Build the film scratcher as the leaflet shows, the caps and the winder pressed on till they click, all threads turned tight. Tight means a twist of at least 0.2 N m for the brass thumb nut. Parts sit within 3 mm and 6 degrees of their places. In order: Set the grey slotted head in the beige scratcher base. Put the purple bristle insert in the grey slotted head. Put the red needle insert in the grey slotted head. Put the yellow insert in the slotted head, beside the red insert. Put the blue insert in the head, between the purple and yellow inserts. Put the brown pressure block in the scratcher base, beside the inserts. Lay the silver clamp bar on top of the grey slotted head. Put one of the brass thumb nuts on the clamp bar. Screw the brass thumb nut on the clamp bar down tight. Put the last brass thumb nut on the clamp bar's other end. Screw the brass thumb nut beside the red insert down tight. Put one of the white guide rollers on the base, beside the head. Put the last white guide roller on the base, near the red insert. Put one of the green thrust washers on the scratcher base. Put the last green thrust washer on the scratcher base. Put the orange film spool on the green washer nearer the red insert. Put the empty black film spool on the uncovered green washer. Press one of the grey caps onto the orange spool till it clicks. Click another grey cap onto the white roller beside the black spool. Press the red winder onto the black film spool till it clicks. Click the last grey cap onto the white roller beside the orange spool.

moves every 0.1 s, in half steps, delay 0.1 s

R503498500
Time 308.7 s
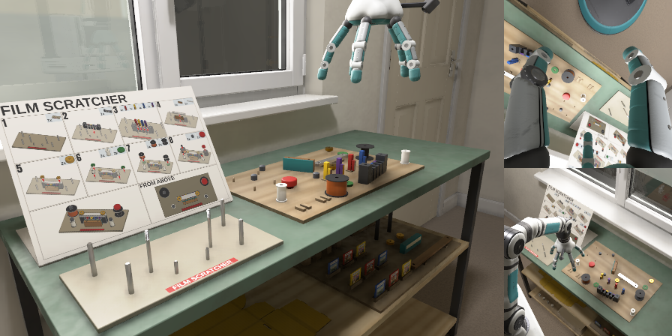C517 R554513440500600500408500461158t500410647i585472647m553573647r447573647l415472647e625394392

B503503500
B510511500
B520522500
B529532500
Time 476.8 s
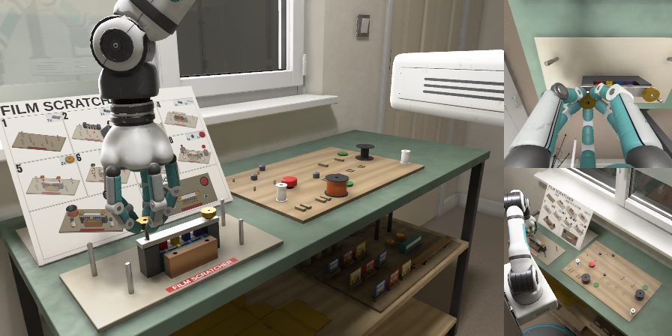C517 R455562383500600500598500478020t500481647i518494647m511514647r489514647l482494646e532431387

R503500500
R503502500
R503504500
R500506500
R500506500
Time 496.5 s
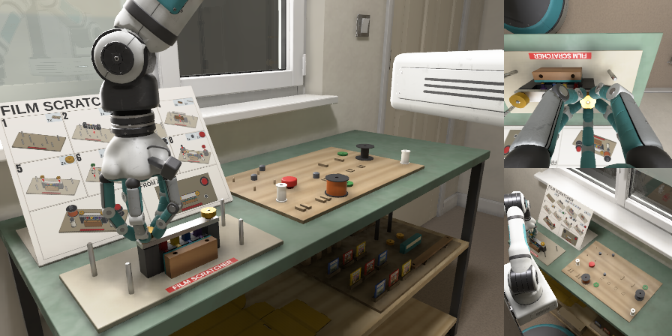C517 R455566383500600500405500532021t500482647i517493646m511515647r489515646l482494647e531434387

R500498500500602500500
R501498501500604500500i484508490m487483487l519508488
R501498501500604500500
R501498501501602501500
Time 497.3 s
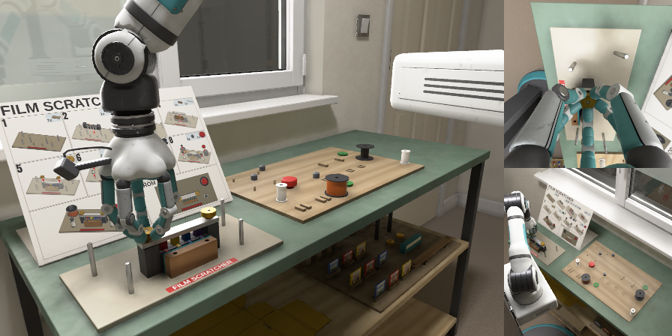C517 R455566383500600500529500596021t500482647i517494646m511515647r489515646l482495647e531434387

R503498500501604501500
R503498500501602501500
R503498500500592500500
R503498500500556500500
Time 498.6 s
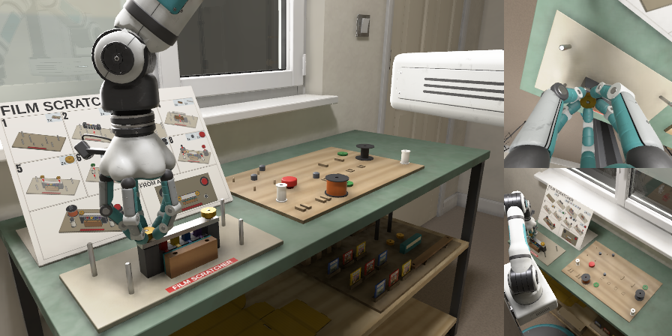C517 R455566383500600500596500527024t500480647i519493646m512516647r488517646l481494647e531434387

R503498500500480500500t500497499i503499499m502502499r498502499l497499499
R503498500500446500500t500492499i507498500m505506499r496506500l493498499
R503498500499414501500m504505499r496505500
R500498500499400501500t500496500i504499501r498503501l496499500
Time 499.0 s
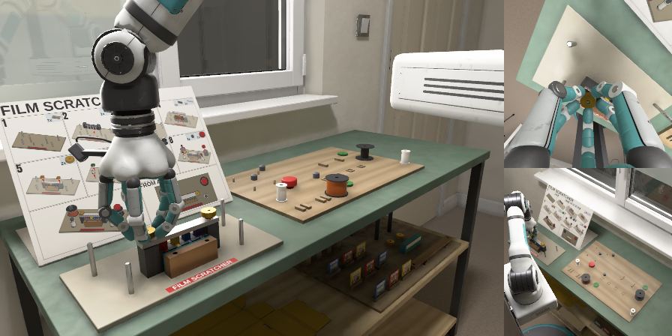C517 R455566383500600500588500547030t500477646i522493646m514518647r486519646l478493646e531434387

R500498500500398500500m501501500
R503498500500396500500
R503498500500396500500
R501498501500398500500
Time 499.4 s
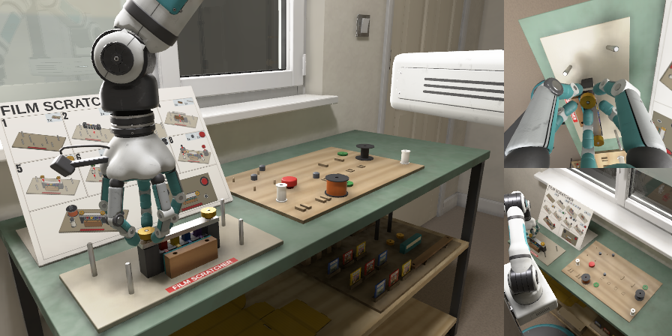C517 R455566383500600500531500595038t500473646i526492647m516522646r484522647l474492646e531434387

R503498500500398500500
R503498500499398501500
R501498499499398501500
R501498501500398500500
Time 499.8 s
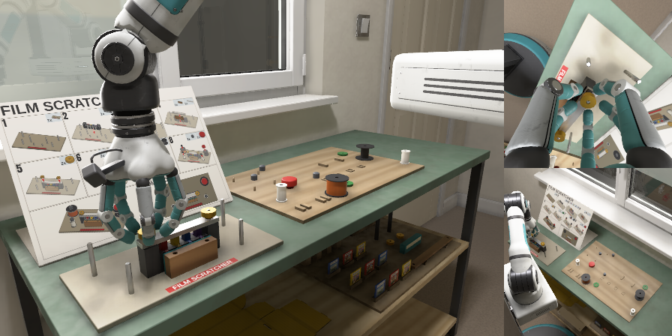C517 R455566383500600500456500590038t500473646i526492647m516522646r484522647l474492646e531434387

R503498500500396500500
R503498500500396500500
R503498500500398500500
R500498500500398500500
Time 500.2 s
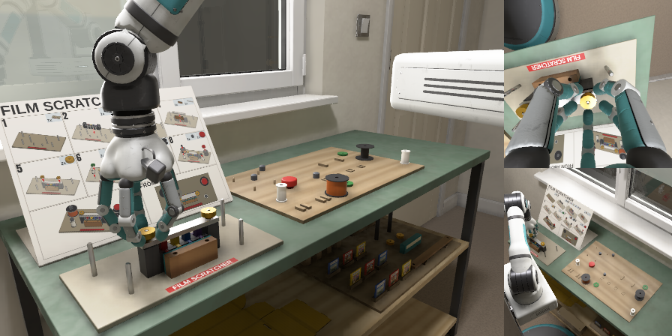C517 R455566383500600500406500533038t500473646i526492647m516522646r484522647l474492646e531434387

R500498500500398500500
R503498500500398500500
R504498498500398500500
R503498500500398500500
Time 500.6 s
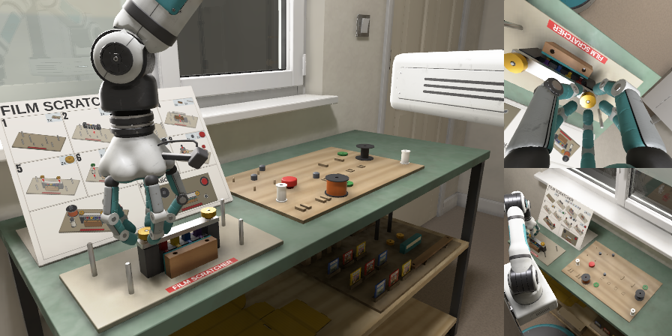C517 R455566383501600500409500459038t500473646i526492647m516522646r484522647l474492646e531434387

R503498500500396500500
R503498500500396500500
R503498500500398500500
R501498499500398500500
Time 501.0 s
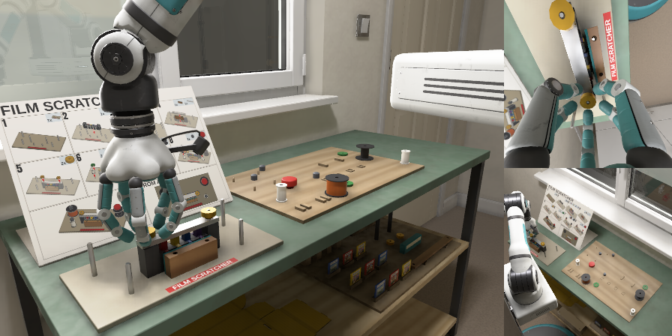C517 R455566383501600500464500407038t500473646i526492647m516522646r484522647l474492646e531434387

R501498499499398501500
R503498500499398501500
R503498503501398501500
R501498501501396501500
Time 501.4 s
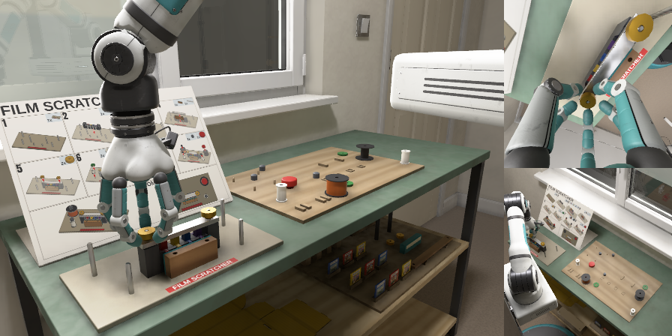C517 R455566383500600500539500408038t500473646i526492647m516522646r484522647l474492646e531434387

R501496499500396500500
R501496499500398500500
R503498500500410500500
R503498500500448500500
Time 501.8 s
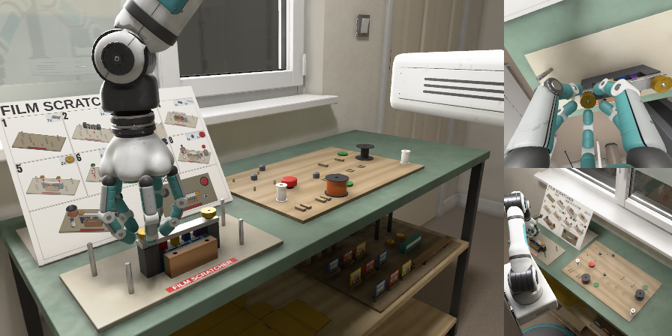C517 R455566383500600500592500462038t500473646i526492647m516522646r484522647l474492646e531434387

hold
hold
R503498500500504500500i499500500r500499500
Rt500504500i496501500m498497500r502496500l503501500
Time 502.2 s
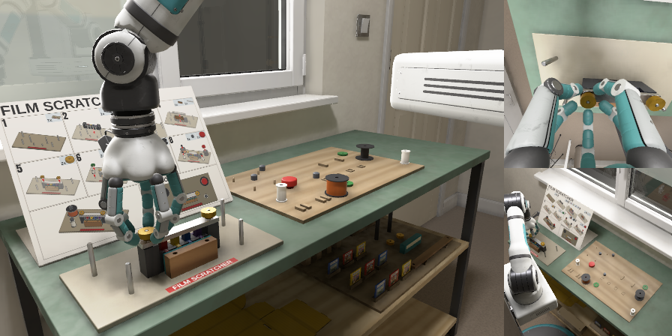C517 R455566383500600500599500484038t500473646i526492647m516522646r484522647l474492646e531434387

R501498501500504500500i495502500m497497500r503496500l504501500
R501498501500506500500t500504500i495502500m497497500r503496500
R503498500500510500500t500504500i495502500m497497500r503496500l504501500
R501498499499518501500t500504500i495502500m497496500r503496500l504501500
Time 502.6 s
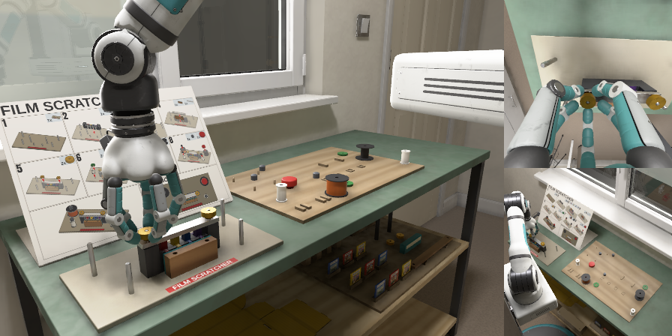C517 R455566383500600500598500481030t500477646i522493647m514519646r487518647l477493646e531434387

R501498499499550501500t500504500i495502499r503496499l504501500
R503498500500584500500t500504500i499500499m497496500r501499499l504501500
R503498500500600500500t500499500m499500500r500499499l504501500
R503498500500602500500t500503498i493503497m497496497r504494497l504501498
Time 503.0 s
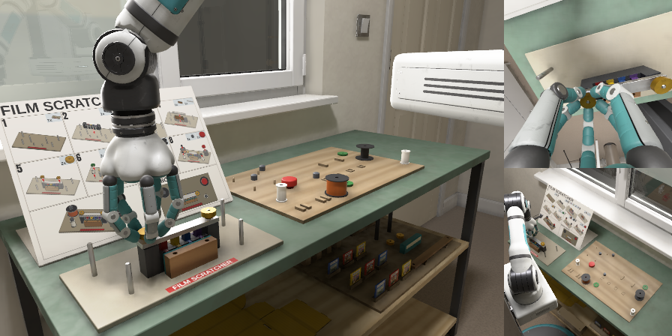C517 R455566383500600500585500447024t500480647i519494647m512516647r489517647l481494647e531434387

R503498500500602500500t500509495i485506493m492490493r508487493l511504493
R503498500500602500500t500514493i479507489m488484489r512482489l517506489
R500498500500604500500t500514493i480507488r512482488l518506489
R500498500500604500500
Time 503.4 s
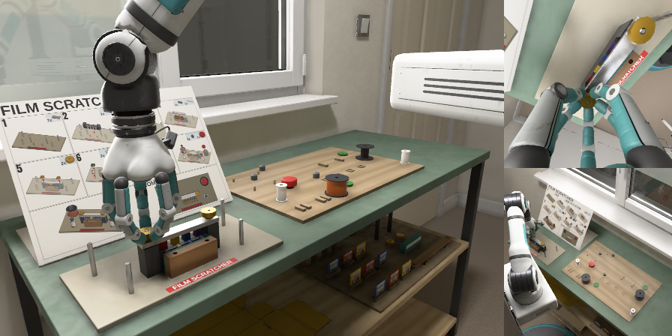C517 R455566383500600500524500403021t500481646i517494647m511515646r490516647l482494646e531434387

R500498500500602500500
R501498499500602500500
R503498500500602500500
R501498501500602500500
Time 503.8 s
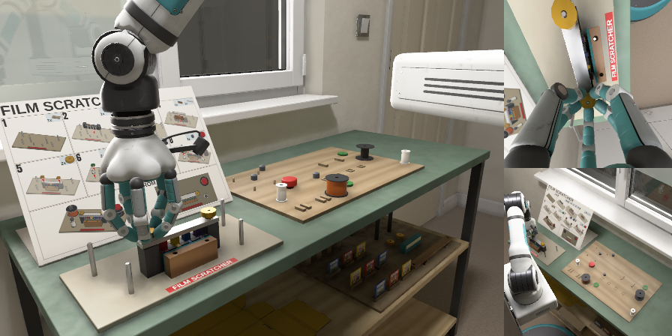C517 R455566383500600500449500414021t500482646i517494647m511515646r490516647l482494646e531434387

R501498501500604500500
R501498501500604500500
R501498501501602501500
R503498500501602501500r510482489
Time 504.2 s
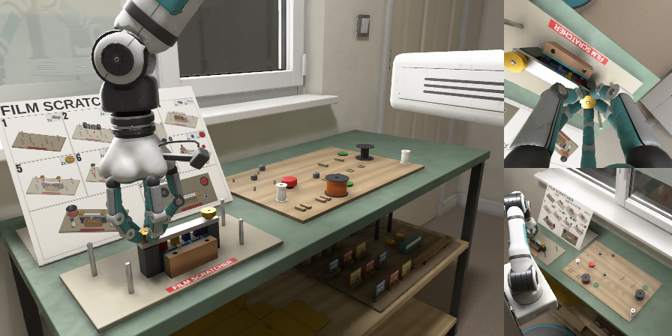C517 R455566383500600500403500474021t500482646i517494647m511515646r490516646l482494646e531434387

R503498500500602500500
R501498501500602500500
R501498501500604500500
R503498500500604500500
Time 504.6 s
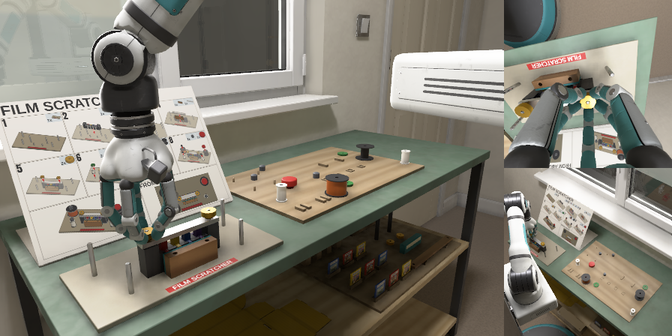C517 R455566383500600500413500549021t500482646i518494647m511514646r490515647l482494646e530434387

R503498500500602500500
R503498500500602500500
R503498500501602501500
R503498500501602501500
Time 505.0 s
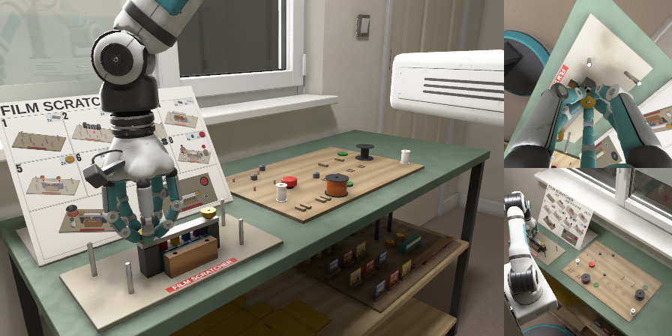C517 R455566383501600500472500596021t500482646i517494647m511515646r490515647l482494646e530434387

R503498500500602500500
R503498500500604500500
R503498500500604500500
R503498500500602500500
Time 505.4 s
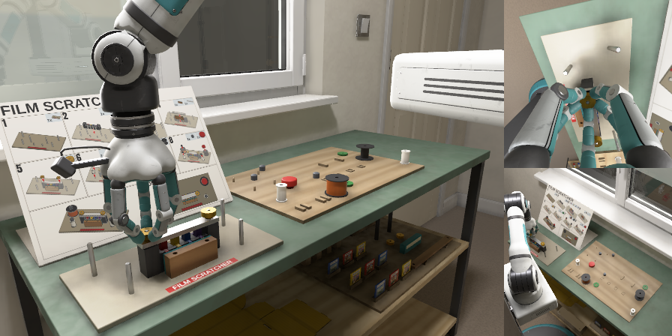C517 R455566383500600500547500588021t500482646i517494647m511515646r490515647l482494646e531434387

R503498500500602500500
R503498500501594501500
R503498500501556501500
R501498499500518500500
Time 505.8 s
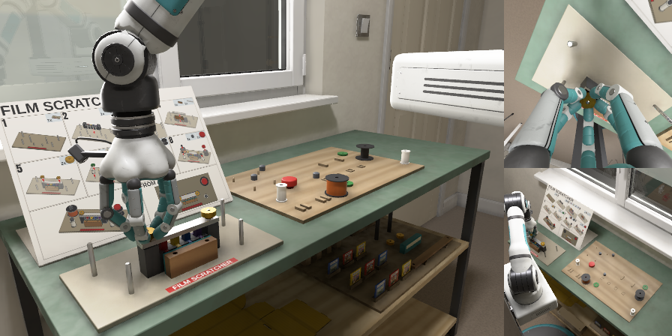C517 R455566383500600500594500533021t500482646i517494647m511515646r490515647l482494646e531434387

hold
Rm490486490r510482488
Rt500509495i486505492m493490493r507487492l512504493
R503498500500498500500t500503498i496501498m498497498r502496498l504501498
R503498500500496500500t500499500i501500500m500501500r500501500l499500500
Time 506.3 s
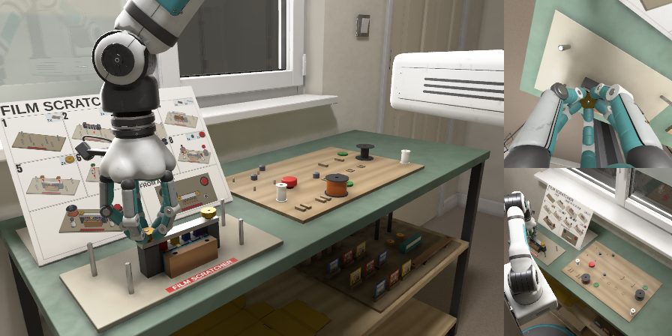C517 R455566383500600500597500525021t500482646i518494647m511515646r490515647l482494646e531434387

R503498500500496500500
R503498500500494500500t500499500m501500500r500501500
R503498500500490500500i500500499m501500500r499500500l499500500
R503498500499480501500t500497500i503499500m502502500r498502500l497499500
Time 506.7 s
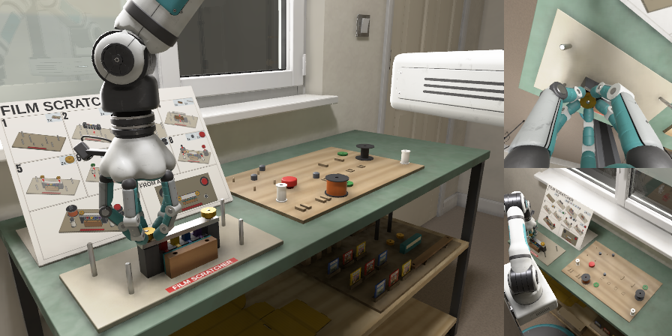C517 R455566383500600500596500529025t500480646i519494647m512516646r489517647l481493646e531434387

R503498500499446501500t500493500i507497500m504506500r495505500l493498500
R500498500500414500500i507497499m503505500r496505499
R500498500500400500500t500496500i504499499l496499500
R503498500500398500500t500499500i501500500
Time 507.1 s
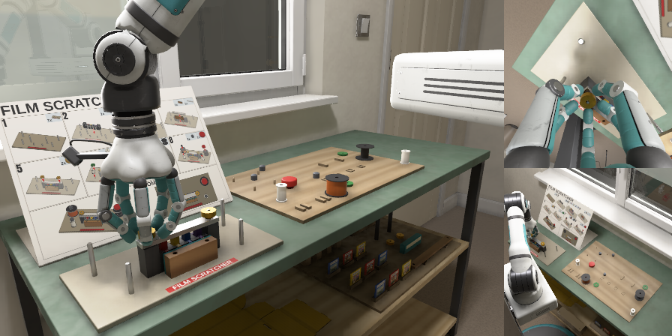C517 R455566383500600500578500563035t500474646i525492647m515520646r485521647l476492646e531434387

R503498500500398500500
R503498500500398500500
R503498500500396500500
R503498500500396500500
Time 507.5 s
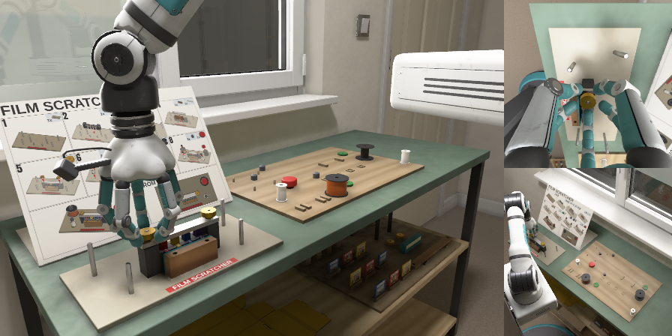C517 R455566383500600500512500599038t500473646i526492647m516522647r484522646l474491646e530434387

R500498500500398500500
R500498500500398500500
R503498500500398500500
R503498500500398500500
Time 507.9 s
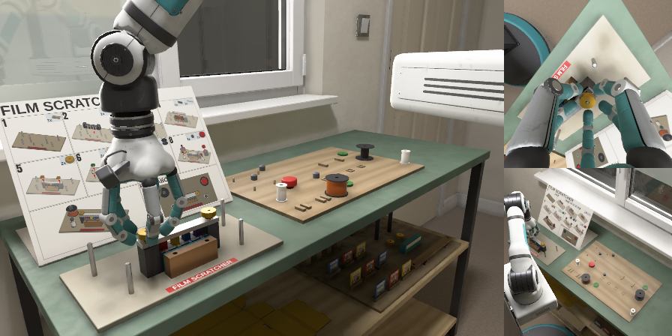C517 R455566383500600500439500579038t500473646i526492647m516522647r484522646l474491646e530434387

R503498500500398500500
R503498500500398500500
R503498500500398500500
R501498501500398500500
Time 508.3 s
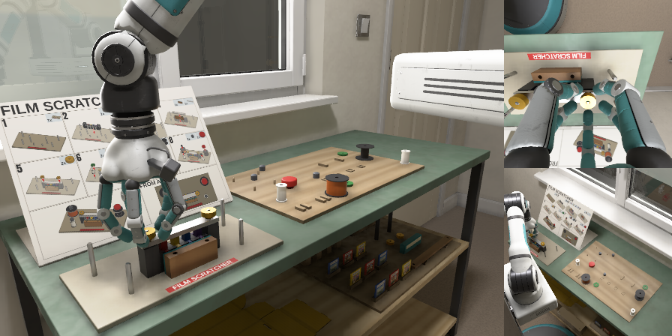C517 R455566383500600500401500515038t500473646i526492647m516522647r484522646l474491646e531434387

R501498501500396500500
R501498499500396500500
R501498499500398500500
R503498500500398500500
